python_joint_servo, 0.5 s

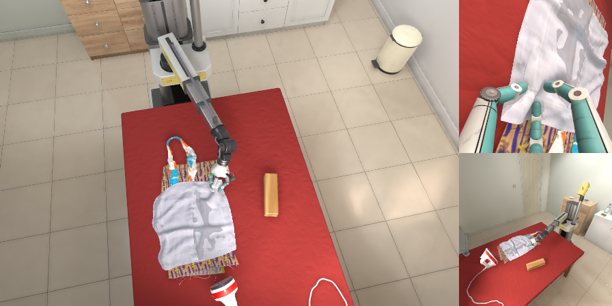R joints -16 133 133 -32 -66 117, 859 104 22, 53 -36 -77, -17 -93 32, 34, tips 0 -23 146, 21 12 147, -22 15 147. Torso joints 491. Camera 1444 39 1603, -44 10 -89, 20 98 1
arm.servo_j([-0.275, 0.133, 0.133, -0.564, -1.145, 2.043])
arm.gripper.move(0.034)
arm.move_thumb(0.000, -0.023, 0.146)
arm.move_index(0.021, 0.012, 0.147)
arm.move_middle(-0.022, 0.015, 0.147)
torso.move(0.491)

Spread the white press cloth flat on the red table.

arm.servo_j([-0.276, 0.133, 0.133, -0.552, -1.152, 2.039])
arm.gripper.move(0.017)
arm.move_thumb(0.000, -0.014, 0.146)
arm.move_index(0.012, 0.007, 0.147)
arm.move_middle(-0.016, 0.010, 0.146)
